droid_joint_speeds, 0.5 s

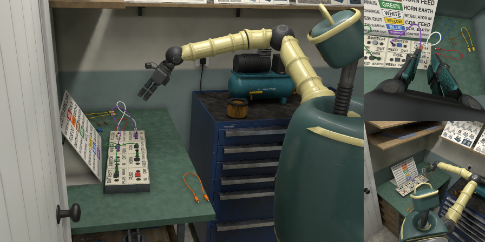R joints 135 45 43 96 -71 -42 18, 891 -278 258, 54 23 -81, 39 -92 -1, 26. Torso joints 594. Base. Camera 32 1132 813, 39 -84 -38, -90 -44 4

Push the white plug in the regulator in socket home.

[-0.35, 0.10, 0.03, -0.06, -0.11, 0.47, -0.25, 0.77, 0.000, 0.000, 0.000, 0.000]
